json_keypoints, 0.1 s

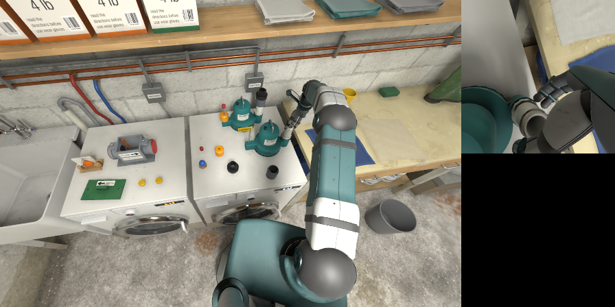R 696 53 140, -50 34 -80, 65 -45 -60, 61, tips 15 9 125, 21 85 125, 4 85 125. Base. Head 15 58. Camera 7 191 879, 51 14 -85, 26 -97 0
{"arm": {"points": [755.3, 11.6, 235.5, 669.1, 71.1, 164.3, 722.2, 34.2, 115.3], "thumb": [15.0, 8.7, 124.6], "index": [21.1, 84.9, 125.4], "middle": [4.5, 84.8, 125.2]}, "base": [0.0, 0.0, 0.000], "head": [0.262, 1.012]}

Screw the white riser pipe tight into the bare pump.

{"arm": {"points": [766.9, 50.7, 235.2, 662.3, 58.5, 164.1, 726.9, 53.5, 115.0], "thumb": [14.8, 8.8, 124.7], "index": [21.0, 85.2, 125.4], "middle": [4.5, 85.4, 125.2]}, "base": [-0.1, 0.0, 0.001], "head": [0.260, 1.010]}
